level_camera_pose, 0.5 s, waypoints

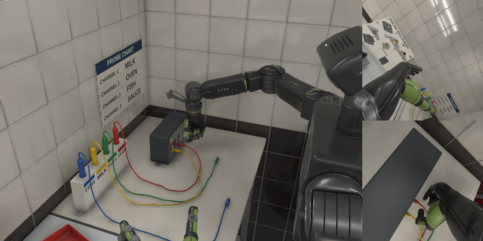R 28 733 1149, -23 83 -51, 34 56 76, 15, tips 17 27 106, 17 67 108, 7 45 70, -10 41 61, -22 40 56. L -34 419 414, -24 -13 96, 97 -11 22, 96, tips 15 12 123, 21 -106 124, 4 -106 125, -13 -107 122, -28 -104 102. Base. Camera 797, 0 48 88, 100 -1 0
R507683537477583449534556576015t500500500i500500500m500500500r500500500l500500500 L492605354476487596597489522096t500500500i500500500m500500500r500500500l500500500 B500500500

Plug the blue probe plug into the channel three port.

R519677510475592469576538552015t501500500m500499504r500500505l501500503 L492605353476487596597489522096
